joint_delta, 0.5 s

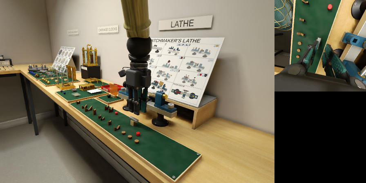R joints 135 7 14 105 -27 -34 123, 731 -157 74, 0 -1 -100, 100 -9 0, 24. Torso joints 689. Base. Camera 312 -523 305, 72 63 -29, 67 -74 3

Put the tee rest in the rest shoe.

R492488498512503522507500 B500500500
